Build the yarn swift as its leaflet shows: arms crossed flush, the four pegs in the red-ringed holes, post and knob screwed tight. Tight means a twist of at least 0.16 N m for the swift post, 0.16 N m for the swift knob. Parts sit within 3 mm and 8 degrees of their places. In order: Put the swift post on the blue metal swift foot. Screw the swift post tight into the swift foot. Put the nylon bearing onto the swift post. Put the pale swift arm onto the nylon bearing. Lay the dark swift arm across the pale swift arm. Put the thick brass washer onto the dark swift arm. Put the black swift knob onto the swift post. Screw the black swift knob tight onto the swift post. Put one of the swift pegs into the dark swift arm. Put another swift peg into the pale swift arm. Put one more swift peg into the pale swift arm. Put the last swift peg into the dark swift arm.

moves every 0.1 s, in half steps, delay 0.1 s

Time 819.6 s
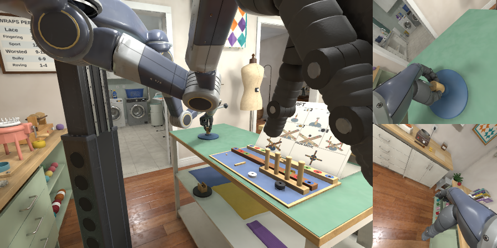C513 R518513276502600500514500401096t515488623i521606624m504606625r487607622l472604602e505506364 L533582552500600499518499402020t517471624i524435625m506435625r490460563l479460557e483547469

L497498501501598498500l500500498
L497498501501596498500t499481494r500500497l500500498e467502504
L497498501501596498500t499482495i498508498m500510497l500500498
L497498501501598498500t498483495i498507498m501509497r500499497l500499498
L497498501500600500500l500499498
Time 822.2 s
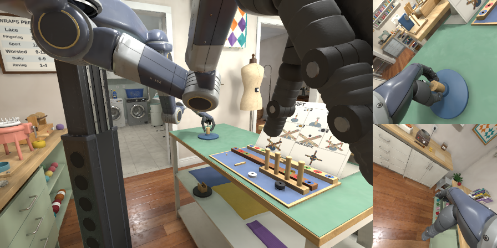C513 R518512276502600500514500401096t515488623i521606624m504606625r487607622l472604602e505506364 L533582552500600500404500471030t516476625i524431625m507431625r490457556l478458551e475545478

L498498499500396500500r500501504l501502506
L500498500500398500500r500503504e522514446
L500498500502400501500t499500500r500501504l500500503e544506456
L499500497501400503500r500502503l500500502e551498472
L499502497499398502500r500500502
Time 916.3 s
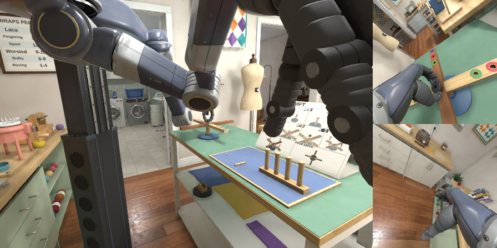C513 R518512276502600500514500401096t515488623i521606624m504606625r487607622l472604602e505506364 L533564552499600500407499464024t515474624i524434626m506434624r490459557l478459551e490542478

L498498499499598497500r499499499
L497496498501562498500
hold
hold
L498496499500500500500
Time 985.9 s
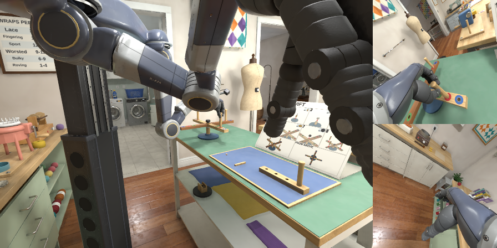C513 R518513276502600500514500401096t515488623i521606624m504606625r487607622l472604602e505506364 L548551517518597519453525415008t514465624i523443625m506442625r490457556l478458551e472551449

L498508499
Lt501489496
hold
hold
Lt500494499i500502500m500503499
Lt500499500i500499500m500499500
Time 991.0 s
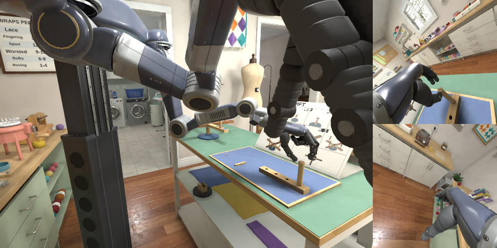C513 R518513276502600501514500401096t515488623i521606624m504606625r487607622l472604602e505506364 L588565384530594484417534545020t515471624i524436625m507436625r490460566l479461560e489548446

L500536500t500493500i500504500m500505500
L498528499t500498500i500504500m500504500
L497520501t500499499i499502499m500502499
Lt501491497i498506498m499505497r500500498l500499498
Lt502483494i498508497m499508496r500500497l501500497
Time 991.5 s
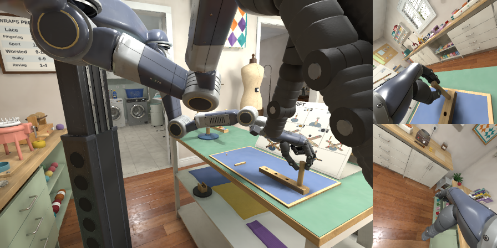C513 R518513276502600501514500401096t515488623i521606624m504606625r487607622l472604602e505506364 L588572384530594484417534545011t515467624i523440625m506442625r490460565l479461559e488549446

Lt502482493i499508497l501499497
Lt502482494i499510497m500508497r500500497l501499497
Li498511496r500500497
Lt501487496i498510497m500505498l500500498
Lt501490497i498508498m500503499r500500497l500500498
Lt501491497l500500498
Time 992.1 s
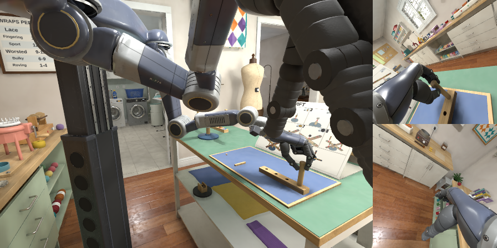C513 R518513276502600501514500401096t515488623i521606624m504606625r487607622l472604602e505506364 L588572384530594484417534545008t515465623i524440625m506443625r490460559l479460554e488549446

L499498502r500499497l500499498
Lt501492498i499507498m500503499l500499498
Lm500502499
Lt501492498i499506498r499499499l500499499
L498494499m500501499
L498488499t501493498r500499499
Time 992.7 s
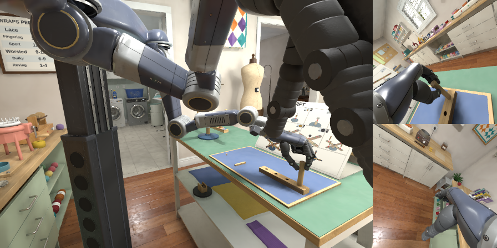C513 R518513276502600501514500401096t515488623i521606624m504606625r487607622l472604602e505506364 L588572384530594484417534545009t515466624i524441625m506444625r490458557l478458551e488549446

L499478502r500499499
L499468502
L498452503
L494442510500498500500
L486436540498488499500
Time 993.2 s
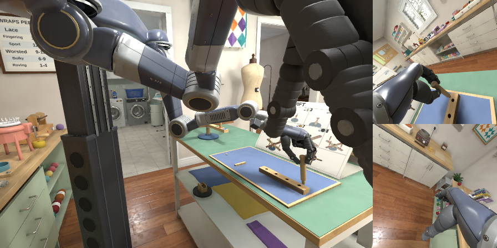C513 R518513276502600501514500401096t515488623i521606624m504606625r487607622l472604602e505506364 L588563384530594484417534545009t515466624i524441625m506443624r490457556l478458551e490548445

L478440575497476501500
L469456602499468502500t501491498
L465470618498464503500t501490497i498507498m500502500
L463478624496462502500t502489496i498508497m500503499
L463480624496462502500
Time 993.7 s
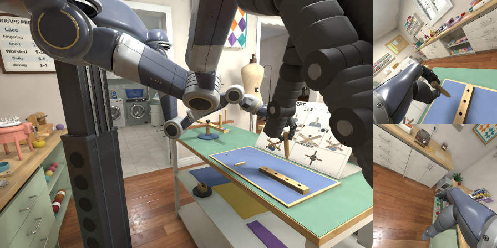C513 R518513276502600501514500401096t515488623i521606624m504606625r487607622l472604602e505506364 L581550408533594489408534521008t515465624i524441625m506443625r490457556l478458551e478551448

L462480626498460503500t502491497i499508497
L461478625499460502500m500502499
L455480622499462502500t502489496
L451482622498462503500
L446484621498460503500
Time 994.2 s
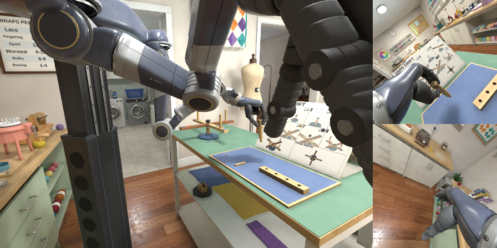C513 R518513276502600501514500401096t515488623i521606624m504606625r487607622l472604602e505506364 L571545442534594499407533486008t515465623i524441625m506444625r490457556l478458551e466552449

L441484618498460503500i498508497m500503499
L437486614500462504500t502488496i498509497
L434488612500464504500
L427490611500466504500t502487496
L422492608500466504500
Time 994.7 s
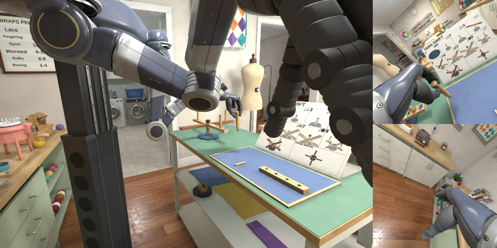C513 R518513276502600501514500401096t515488623i521606624m504606625r487607622l472604602e505506364 L554541473530595508416530454008t515465623i524441625m506444625r490457556l478458551e458551446

L420494604501466505500
L417494600501466505500
L414496598500466504500t502489497
L410496596500466504500
L410496596501466505500t502490497m500502499
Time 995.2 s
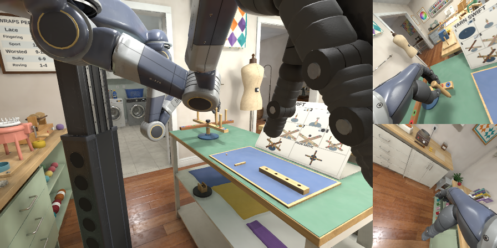C513 R518513276502600501514500401096t515488623i521606624m504606625r487607622l472604602e505506364 L531540501522596516434526430008t515465623i524441625m506444625r490457556l478458551e457551442

L412496597501468505500i498508497
L412498597500468504500t502491497
L413496595500466504500i498507497m500501500
L416498590500466504500
L423504582502470504500
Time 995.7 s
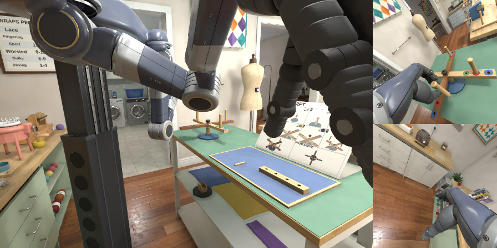C513 R518513276502600501514500401096t515488623i521606624m504606625r487607622l472604602e505506364 L507539527512597521457524413008t515466624i524441625m506443625r490457556l478458551e470552447

L449520553501482503500t502490497i498508497m500502499
L475532523501492503500t502489497
L491524504502498501500m500503499
Lt502488496i499509497
hold
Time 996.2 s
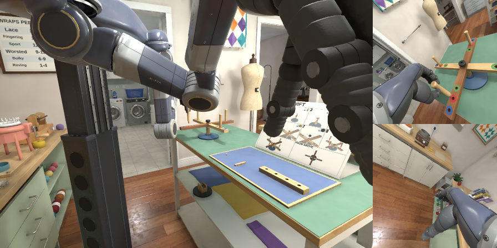C513 R518512276502600500514500401096t515488623i521606624m504606625r487607622l472604602e505506364 L498544537508597522467524408008t515465624i523441625m506444625r490457556l478458551e470552447

L500498500
L499500502t502490497i498508497m500502499
L499506502498500503500
L497512501496500507500
L498512499497500505500
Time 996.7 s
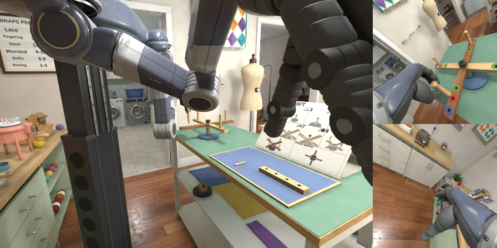C513 R518513276502600500514500401096t515488623i521606624m504606625r487607622l472604602e505506364 L498545537506598521467522408008t515465624i523441625m506444625r490457556l478458551e470552447

L498512499
L498510499
L498510499
L497508501
L497508501
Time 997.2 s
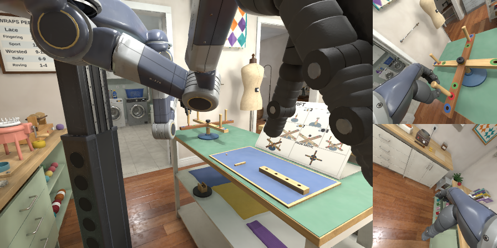C513 R518513276502600500514500401096t515488623i521606624m504606625r487607622l472604602e505506364 L498548537505598520467521408008t515465624i523441625m506444625r490457556l478458551e468552445

L498510499
L498510499
hold
hold
hold
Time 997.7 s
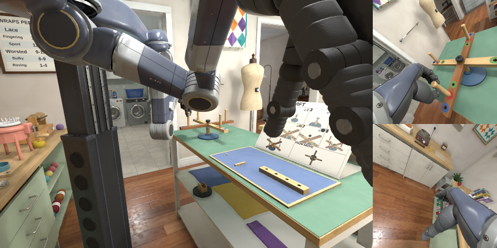C513 R518513276502600500514500401096t515488623i521606624m504606625r487607622l472604602e505506364 L498550537505598520467521408008t515465624i523441625m506444625r490457556l478458551e467551444

hold
hold
L496500500
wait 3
L497504498497500501500
L497510498
L498510499
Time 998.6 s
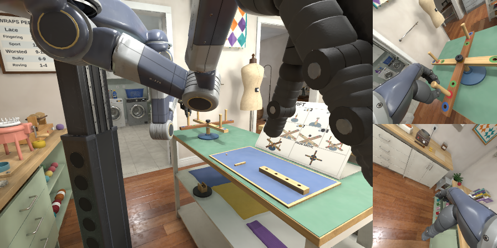C513 R518513276502600500514500401096t515488623i521606624m504606625r487607622l472604602e505506364 L498552537505598519467520408008t515465624i523441625m506444625r490457556l478458551e466551444

L498508499
hold
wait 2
Lt501495499i499504499m500501500
Lt499500500i500501500m500501500
Lt500501500i500498500m500498500
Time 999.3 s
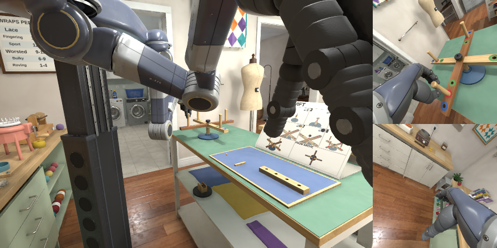C513 R518513276502600500514500401096t515488623i521606624m504606625r487607622l472604602e505506364 L498553537505598519467520408009t515466624i523441625m506444625r490457556l478458551e465551443

Lt500502500i500497500m500497500
Lt500503500i500496500m500495500
Lt500508500i500492500m500489500r500501502l500501501
Lt500516500i500484500m500482500r500503503l500500503
Lt500521500i500480500m500481500r500502506l500501504
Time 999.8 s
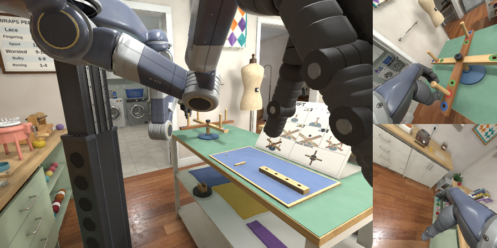C513 R518513276502600500514500401096t515488623i521606624m504606625r487607622l472604602e505506364 L498553537505598519467520408029t515475624i524431625m507431625r490459558l478459552e465551443

Lt500516500m500484500r500501504l501503504
Lr500500503l501502505
Lr500500502
Lr500500502
Lr500500502l500500502
Lr500500502
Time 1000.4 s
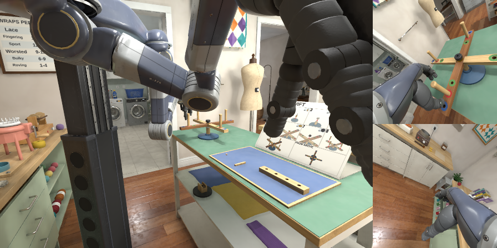C513 R518513276502600500514500401096t515488623i521606624m504606625r487607622l472604602e505506364 L498553537505598519467520408060t515491624i524416625m507416625r490460565l478461560e465551443

Lr500500502
hold
L498482499
L498452499
L516428493501506498500
L544416479504514498500
L574424464505524496500e543494541
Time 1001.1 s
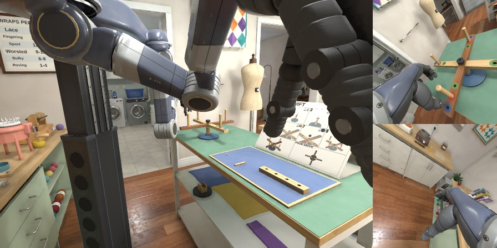C513 R518513276502600500514500401096t515488623i521606624m504606625r487607622l472604602e505506364 L501542536506598520464521409060t515491624i524416625m507416625r490460566l478461560e476551451

L598444455507532492500e526494524
L608460444508536491500
L611468435508540491500
L602474431507538492500
L586482430503536495500
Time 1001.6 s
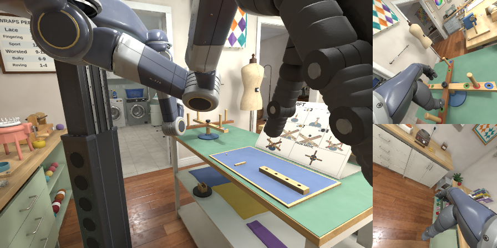C513 R518513276502600500514500401096t515488623i521606624m504606625r487607622l472604602e505506364 L529529522519596523439530426060t515491624i524416625m507416625r490460566l478461560e481550454

L574488427502534497500
L566494425501532498500
L559498421501530498500
L556500419500530500500
L552500421498530499500
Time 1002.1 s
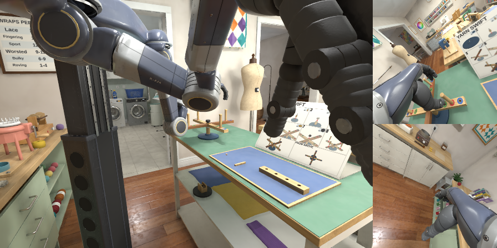C513 R518513276502600500514500401096t515488623i521606624m504606625r487607622l472604602e505506364 L549527501526595518420532449060t515491624i524416625m507416625r490460566l478461560e481550452

L547502426498528499500
L535502444500520500500
L515498474500510500500
hold
hold
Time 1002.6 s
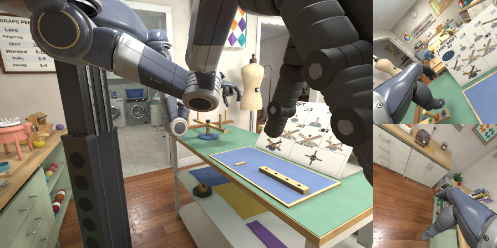C513 R519513276502600500514500401096t515488623i521606624m504606625r487607622l472604602e505506364 L559527487529595512412531464060t515491624i524416625m507416625r490460566l478461560e483550452

hold
hold
L498500499
hold
hold
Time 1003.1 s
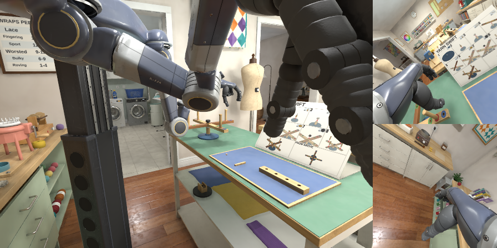C513 R518513276502600500514500401096t515488623i521606624m504606625r487607622l472604602e505506364 L559527487529595512412531464060t515491624i524416625m507416625r490460566l478461560e482550452

hold
L497498501
hold
hold
hold
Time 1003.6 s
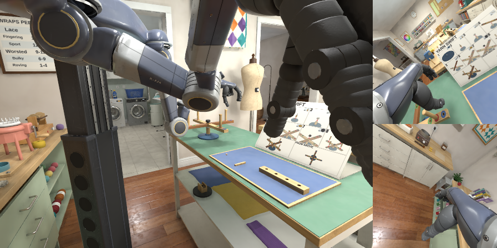C513 R518513276502600500514500401096t515488623i521606624m504606625r487607622l472604602e505506364 L559527487529595512412531464060t515491624i524416625m507416625r490460566l478461560e482550452

done
